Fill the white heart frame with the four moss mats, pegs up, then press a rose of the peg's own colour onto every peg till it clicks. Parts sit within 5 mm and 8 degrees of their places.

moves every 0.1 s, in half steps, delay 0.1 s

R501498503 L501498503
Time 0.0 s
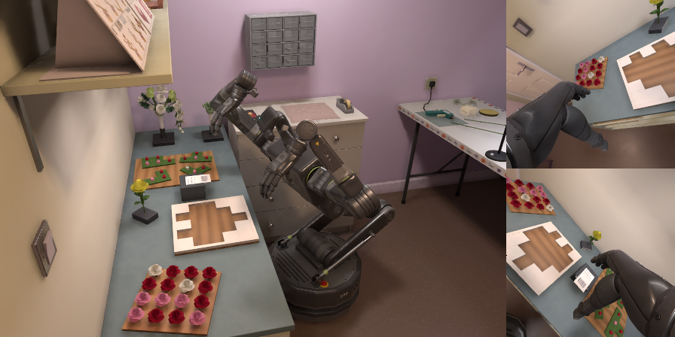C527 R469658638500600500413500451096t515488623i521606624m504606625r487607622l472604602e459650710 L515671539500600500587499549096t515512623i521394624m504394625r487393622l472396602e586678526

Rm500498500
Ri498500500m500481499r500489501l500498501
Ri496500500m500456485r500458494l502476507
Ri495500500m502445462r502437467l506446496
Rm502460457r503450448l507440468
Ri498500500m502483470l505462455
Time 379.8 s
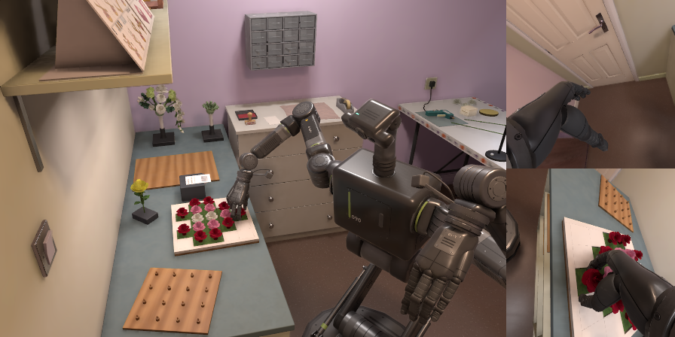C527 R481731588498599515457512411050t515514624i523577625m507580625r490541560l479540555e551641631 L575635383500600500575500567096t515512623i521394624m504394625r487393622l472396602e642646388

Rr500500502
Ri502515500r500500502l500500502
Rr500500502l500500502
hold
R498500495i502511499
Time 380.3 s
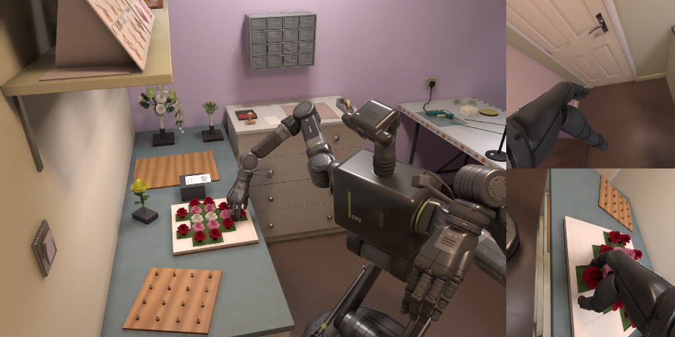C527 R481731589497599514457512411060t515510624i522585625m507584626r490540565l478540558e551641631 L575635383500600500575500567096t515512623i521394624m504394625r487393622l472396602e642646388

R499498493i502510499
Ri502508499
R499496493l501499501
R498494495i502504500
R498492495i502503500
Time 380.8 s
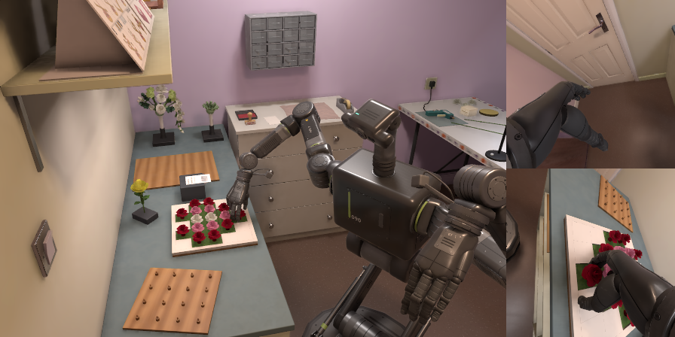C527 R481730588498599515457512411062t515510624i524590625m507584626r490541566l478539559e551641631 L575635383500600500575500567096t515512623i521394624m504394625r487393622l472396602e642646388

R498492495i501501500
R500492496i501500500
R501490498i499496500
R501484498i499494500
R500472496i499494500
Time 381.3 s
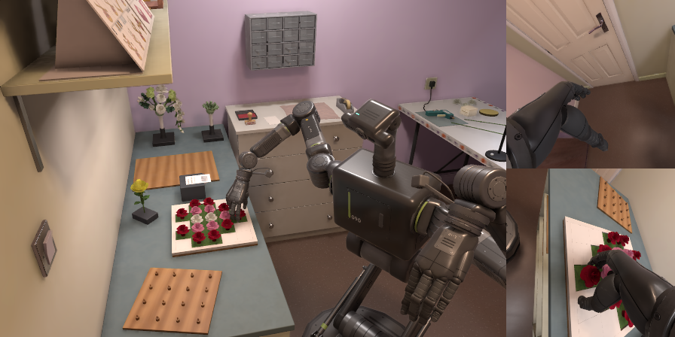C527 R481729587498599515457512410062t515510624i525590625m507585626r490541566l479539560e551641631 L575635383500600500575500567096t515512623i521394624m504394625r487393622l472396602e642646388

R501462494
R501456494
R505452496
R507442499498500499500
R520426506494500499500
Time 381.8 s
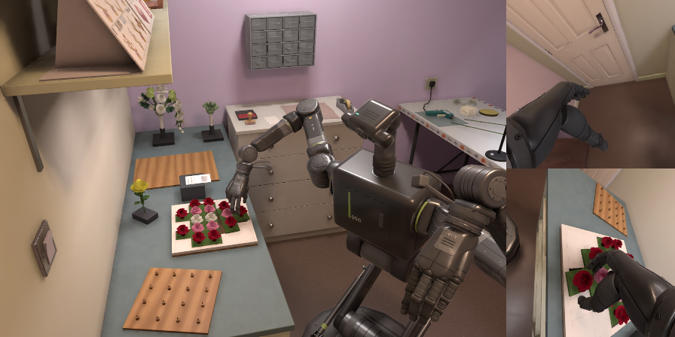C527 R481721587498599515457512410060t515510624i524584625m507584626r490541566l479539560e555638630 L575635383500600500575500567096t515512623i521394624m504394625r487393622l472396602e642646388

R538412514488500498500
R546418516488500498500e580524500
R542436511489500499500e565578510
R532456508492500498500e540636519
R527464510492500498500e521656516
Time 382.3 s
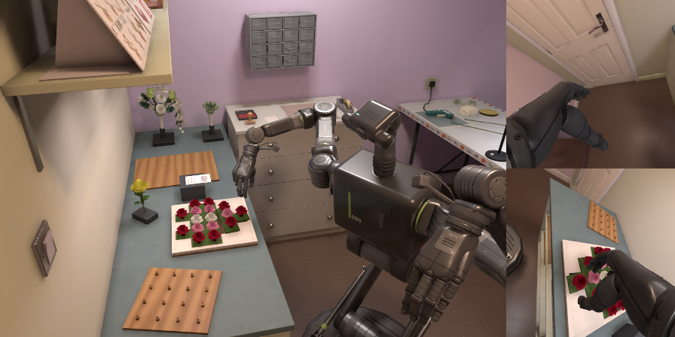C527 R489703589498600508457506410060t515510624i524584625m507584626r490541566l479539560e571643630 L575635383500600500575500567096t515512623i521394624m504394625r487393622l472396602e641646388

R526464511495500497500e502636505
R528462511495500497500e495606497
R529460509495500497500e489582494
R521470507495500497500e491548495
Re494516499
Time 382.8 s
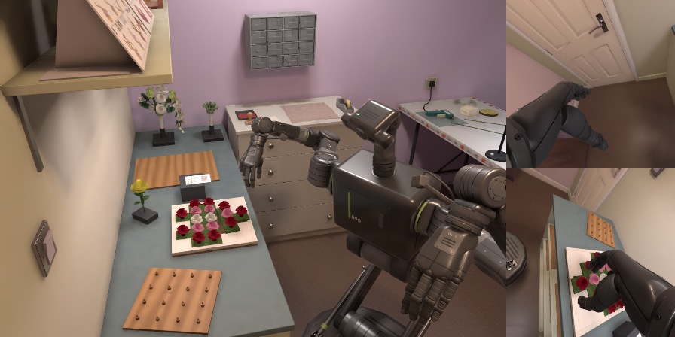C527 R497692591499600501457500410059t515510624i524584625m507584626r490541566l479539560e573674631 L575635383500600500575500567096t515512623i521394624m504394625r487393622l472396602e641646388

hold
hold
hold
R480500491t500501501
R458498485t500506500i499497500m500497499l500500499
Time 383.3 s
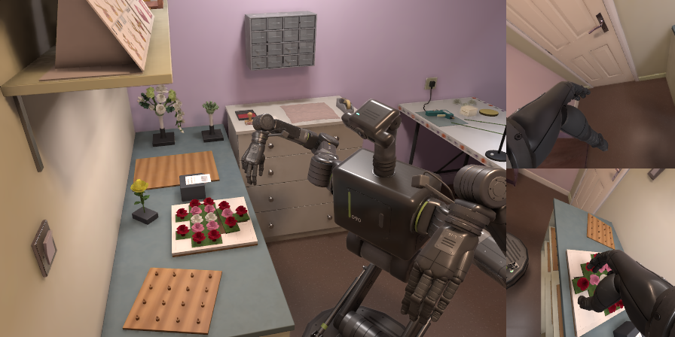C527 R498691592500600500457500410059t515510624i524584625m507584626r490541566l479539560e572676631 L575635383500600500575500567096t515512623i521394624m504394625r487393622l472396602e642646388

R430500474t500503500m500497500l500501500
R411500468500498500500t500504500e409482508
R399500464500496500500t500510499i500494499m500494499r500500498l500500498e396482503
R399504464t500499500i500499500m500499500r500499500l500499500
R415530468502498501500r500500501
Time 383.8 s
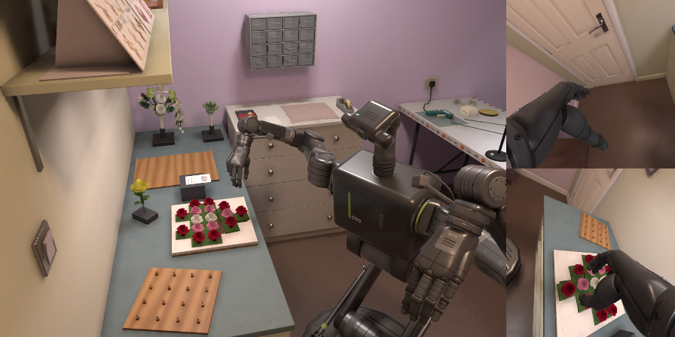C527 R481691586500600499459500409049t515516624i523580625m507580625r490541565l479540559e554672633 L575635383500600500575500567096t515512623i521394624m504394625r487393622l472396602e641647388

R438560476502498501500l500500501
R468586487
R490596497
R502582501e518522500
R502560501e513520500
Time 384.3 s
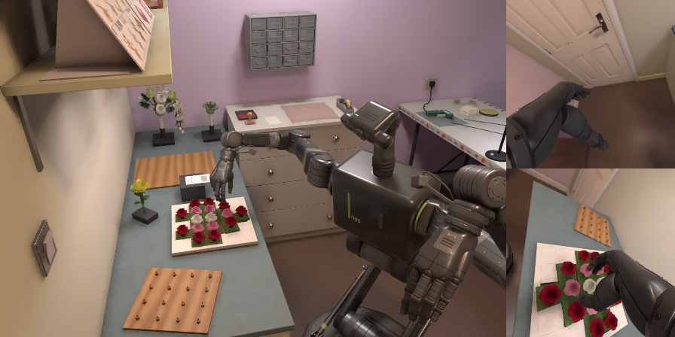C527 R467706581501600500460501408052t515513624i523580625m507581625r490540566l478539559e544671632 L574635383500600500575500567096t515512623i521394624m504394625r487393622l472396602e641647388

R501530498e503508499
R501510498
hold
hold
hold
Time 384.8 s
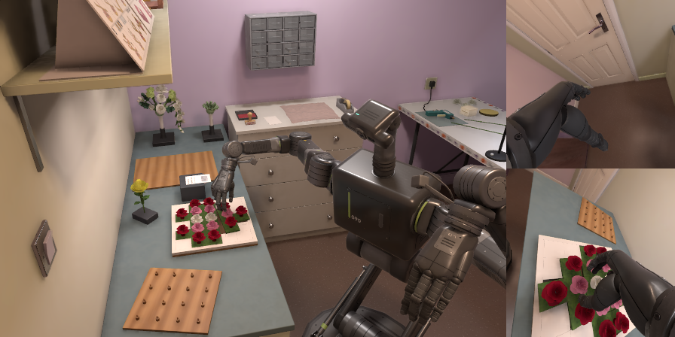C527 R467715581500600500460500408052t515513624i523580625m507581625r490540566l478539559e545673632 L575635383500600500575500567096t515512623i521394624m504394625r487393622l472396602e641646388

hold
R501514498
R501528498
R501538498
R500538500
R500532500
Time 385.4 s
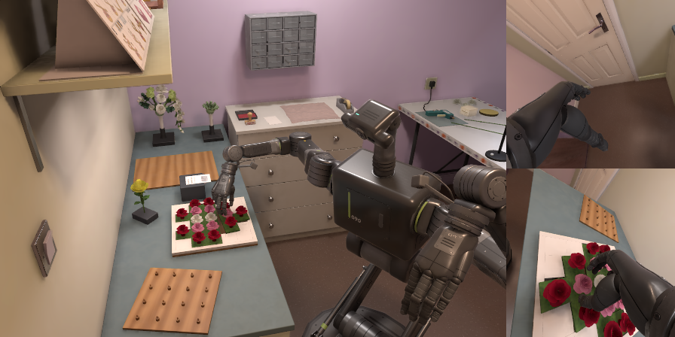C527 R468720581500600500460500408052t515513624i523580625m507581625r490540566l478539559e546673632 L575635383500600500575500567096t515512623i521394624m504394625r487393622l472396602e641646388

R500522500
R501510498
hold
hold
R500498500t500504500i500497500m500497500
Rt500506500i500495500m500495500
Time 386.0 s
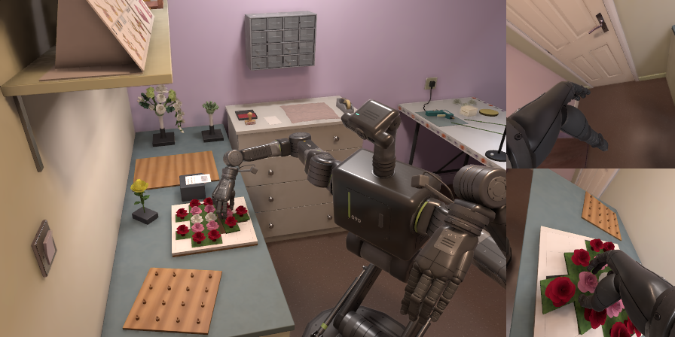C527 R468725581500600500460500408052t515513624i523580625m507581625r490540566l478539559e546674632 L575635383500600500575500567096t515512623i521394624m504394625r487393622l472396602e641646388

Rm500495500
Rt500504500i500495500m500495500
Rt500499500i500495500m500495500
Rt499500500i501500500m500499500
Rt500508499i500499500m500498499r500500499l500500499
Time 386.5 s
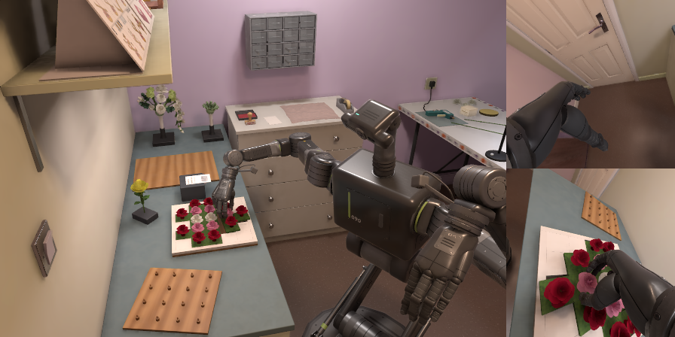C527 R468725581500600500460500408043t515516624i523574625m507574626r490540566l478539559e546674632 L575635383500600500575500567096t515512623i521394624m504394625r487393622l472396602e641646388

Rt501516497i500496499m500496498r500500497l501500497
Rt501518497i499492499m499493498
Rr500500497l501501497
Rt501517497i499490498m500490497r500500497l501501498
Rr500500497l500500498
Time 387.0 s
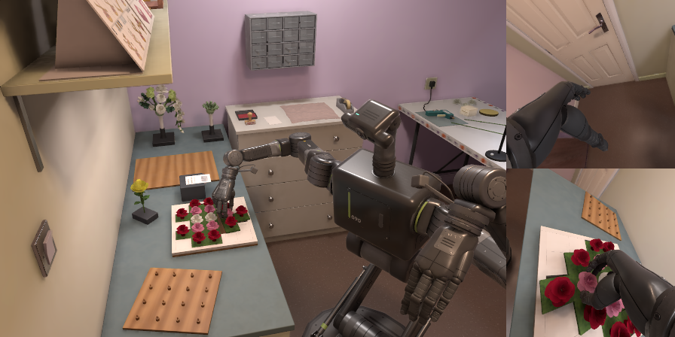C527 R468725581500600500460500408040t515520624i524574626m506574625r490540563l479540556e546674632 L575635383500600500575500567096t515512623i521394624m504394625r487393622l472396602e641646388

Rm500490498r500500497l500500498
Rm500491498r500500497l500500498
hold
Rr500501497l500501498
hold
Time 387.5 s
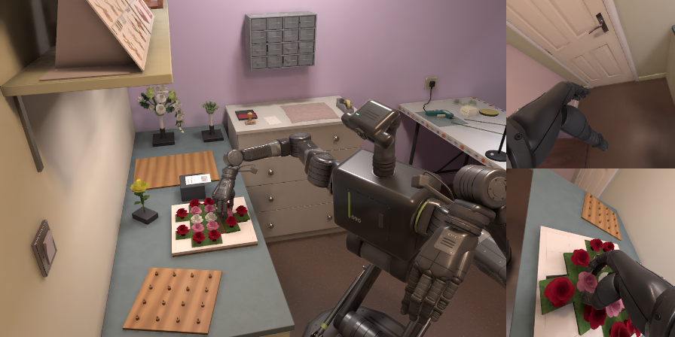C527 R468725581500600500460500408039t515519624i524574625m507574625r491540559l479540553e546674632 L575635383500600500575500567096t515512623i521394624m504394625r487393622l472396602e641646388

hold
R496498498500502500500t502517497r499501499l500501499
R495498497500508500500
R492498498500512500500
R492496498500512500500r500502499
R492496498500510500500e498506499
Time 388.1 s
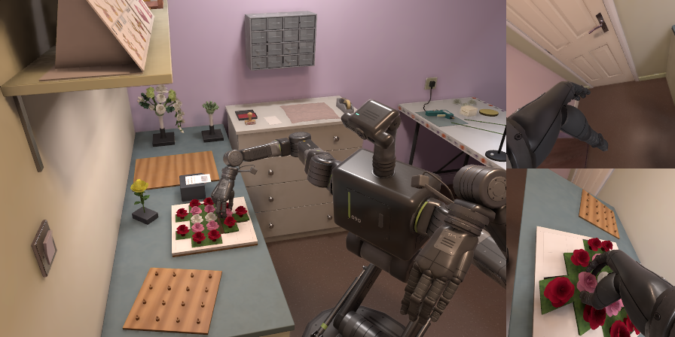C527 R467725581500600500456500410039t515519624i524574625m507574625r490542556l478542551e546674632 L575635383500600500575500567096t515512623i521394624m504394625r487393622l472396602e641646388

R493496496499510502500
hold
R500500500
hold
hold
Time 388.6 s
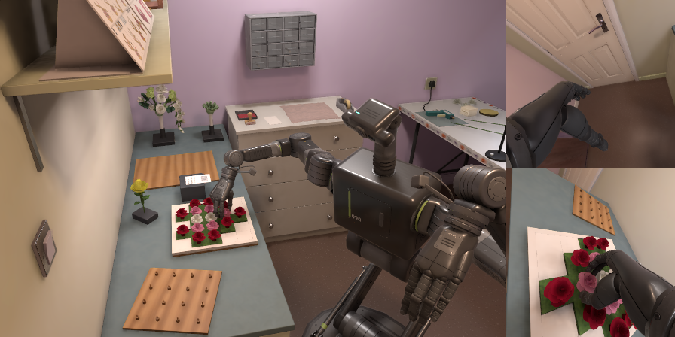C527 R465724581500600500450499413039t516519624i524574625m507574625r490543556l478542551e546675632 L575635383500600500575500567096t515512623i521394624m504394625r487393622l472396602e642646389

hold
hold
hold
R503496499
hold
R501498498
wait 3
R500500500
R500502500501502498500
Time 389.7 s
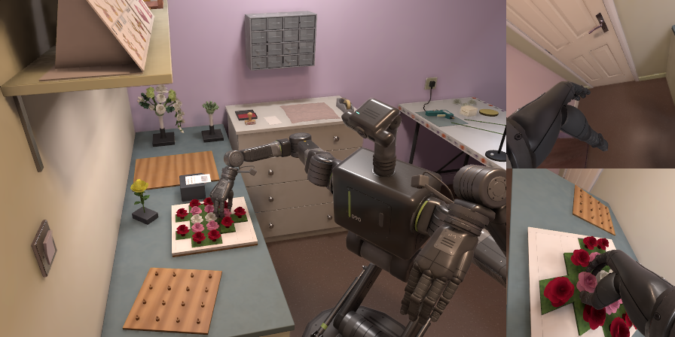C527 R465724581500600500450499413039t516519624i524574625m507574625r490543556l478542551e546675632 L575635383500600500575500567096t515512623i521394624m504394625r487393622l472396602e642646389

R498504499
R498506499
hold
hold
hold
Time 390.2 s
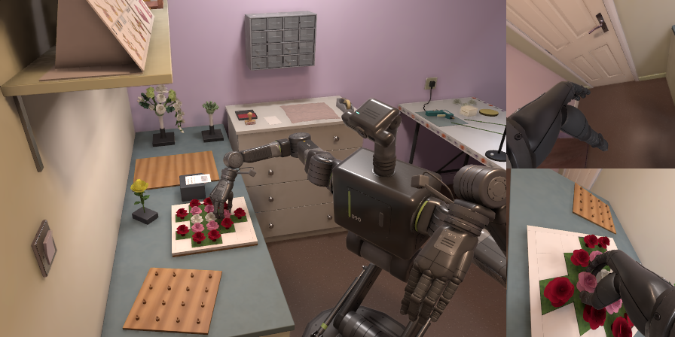C527 R465726581501600500450500414039t516519624i524573625m507574625r490543556l478542551e546674632 L575635383500600500575500567096t515512623i521394624m504394625r487393622l472396602e642646389

R501500498
R501502498
R501506498
R500506500
hold
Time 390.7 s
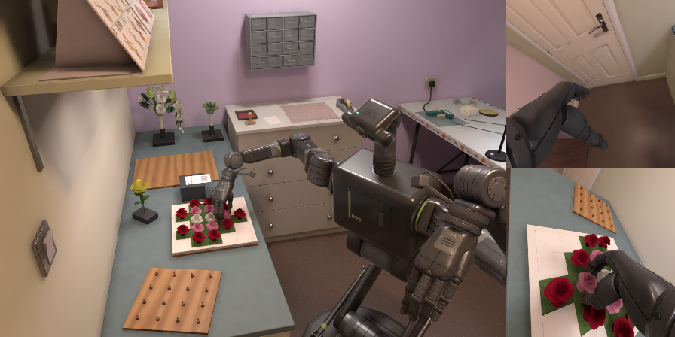C527 R465727581500600500449500414039t516519624i524573625m507574625r490543556l478542551e546674632 L575635383500600500575500567096t515512623i521394624m504394625r487393622l472396602e642646389

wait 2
Rt500509499i499496500m500496499
Rt501500500i500499500m500499500
Rt500499500i500501500m500501500
Rt500499500i500502500m500502500
R503498499t500499500i500502500m500502500
Rt500498500i500503500m500503500
Rt500495500i500505500m500505500r500498504l500499503
Rt500496500
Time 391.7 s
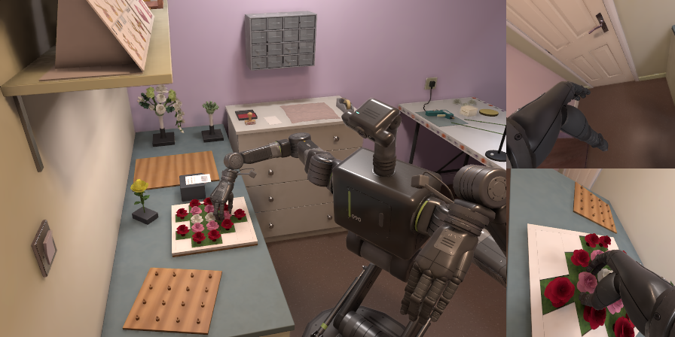C527 R465727581500600500449500414045t515516625i524577626m507577626r490543556l478542551e546675632 L575635383500600500575500567096t515512623i521394624m504394625r487393622l472396602e642646389

Rr500498507l501498506
Rr500500504
Rr500500504l500500503
Rl500500502
R500498500r500500502l500500502
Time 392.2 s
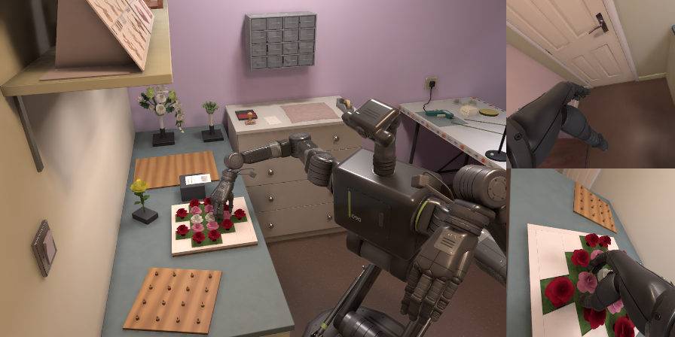C527 R465727581500600500449500414053t515513625i524580625m507581626r490541564l478540557e546675632 L575635383500600500575500567096t515512623i521394624m504394625r487393622l472396602e642646389

hold
R500496500r500499501
R501492498r500499501
R501488498
R501484498
R500478500
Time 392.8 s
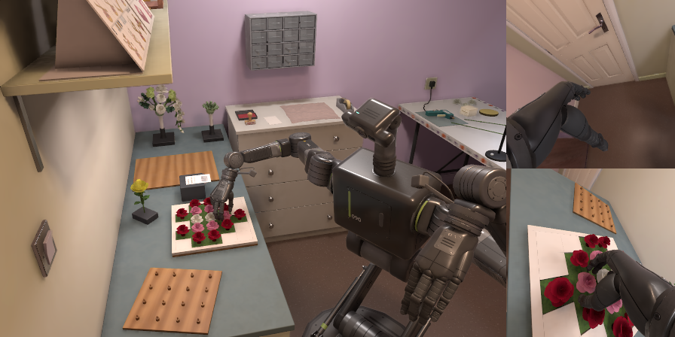C527 R465726581500600500449500414053t515512625i524581625m507581626r490540566l478540559e546674632 L575635383500600500575500567096t515512623i521394624m504394625r487393622l472396602e642646389

R500470500
R501464498
R503456499
R517444502
R541428508e537498504
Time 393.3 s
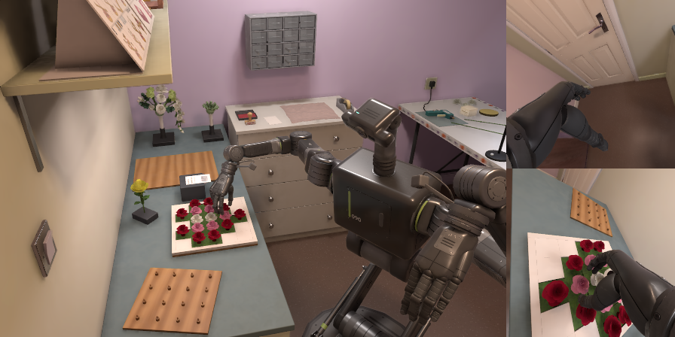C527 R466717582500600500450500414053t515512625i524581625m507581626r490540566l478540559e546673632 L575635383500600500575500567096t515512623i521394624m504394625r487393622l472396602e642646389

R566420513e561500505
R585422516e573502503
R594428519e586498501
R598432521e586500496
R588440518
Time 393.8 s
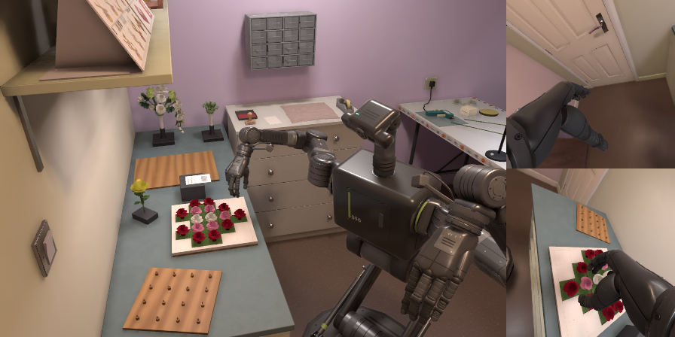C527 R484699585500600500449500414053t515512625i524581625m507581626r490540566l478540559e561672633 L575635383500600500575500567096t515512623i521394624m504394625r487393622l472396602e641646388

R570450513e552514492
R545470508e524526493
R519486503e506522497
hold
hold
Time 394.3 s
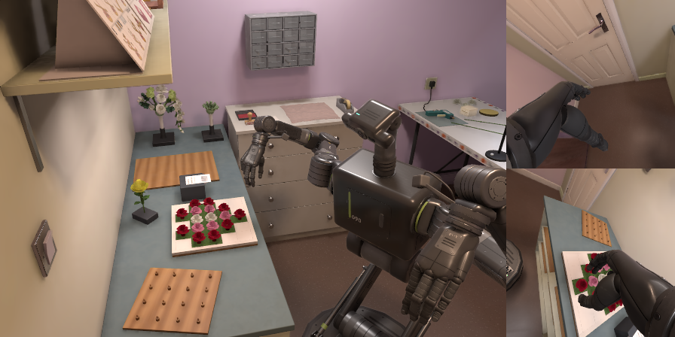C527 R497690588500600500449500414053t515512625i524581625m507581626r490540566l478540559e572676631 L575635383500600500575500567096t515512623i521394624m504394625r487393622l472396602e642646388

hold
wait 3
R496500498
hold
hold
hold
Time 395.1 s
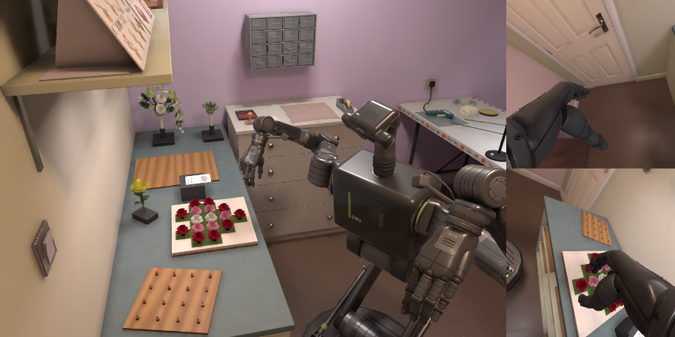C527 R497691588500600500449500414053t515512625i524581625m507581626r490540566l478540559e572675631 L575635383500600500575500567096t515512623i521394624m504394625r487393622l472396602e641646388

hold
hold
hold
hold
hold
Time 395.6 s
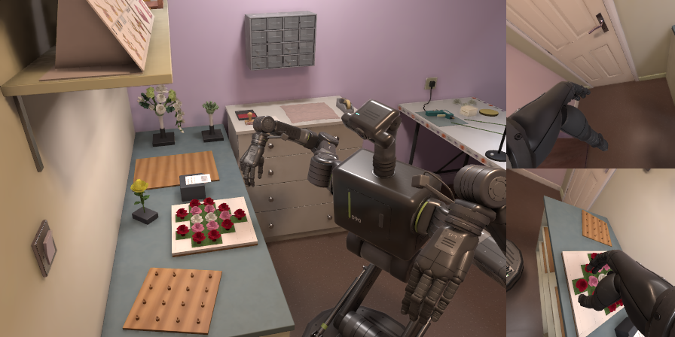C527 R497691588500600500449500414053t515512625i524581625m507581626r490540566l478540559e572675631 L575635383500600500575500567096t515512623i521394624m504394625r487393622l472396602e641646388

hold
hold
hold
hold
hold
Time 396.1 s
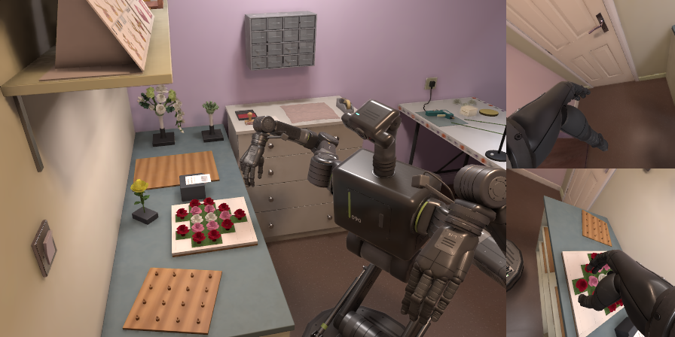C527 R497691588500600500449500414053t515512625i524581625m507581626r490540566l478540559e572675631 L575635383500600500575500567096t515512623i521394624m504394625r487393622l472396602e641646388

done
